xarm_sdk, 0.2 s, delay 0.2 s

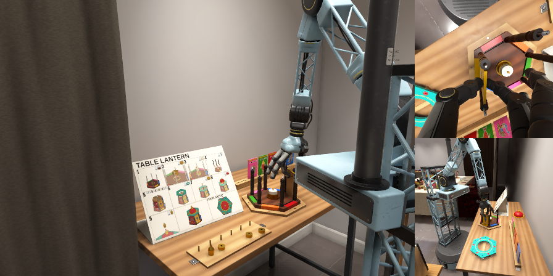R 558 6 932, 1 10 -99, 14 98 11, 0, tips 0 -13 176, 30 95 176, 0 10 178, -30 95 177. Base. Camera -551 699 1377, 94 -26 -21, -27 -96 -2
arm.set_servo_cartesian([557.9, 5.6, 932.2, 174.0, -0.3, 172.1])
arm.set_gripper_position(2)
arm.move_thumb(0.0, -13.2, 175.7)
arm.move_index(30.3, 94.7, 176.2)
arm.move_middle(0.0, 10.5, 177.9)
arm.move_ring(-30.3, 94.6, 176.5)
base.move(0.0, 0.0, 0.0)

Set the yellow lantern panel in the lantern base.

arm.set_servo_cartesian([558.0, 5.6, 926.3, 174.0, -0.3, 170.5])
arm.set_gripper_position(0)
arm.move_thumb(0.0, -11.3, 174.8)
arm.move_index(30.3, 106.8, 169.9)
arm.move_middle(0.0, 6.0, 176.0)
arm.move_ring(-30.3, 106.7, 169.9)
base.move(0.1, 0.0, 0.0)
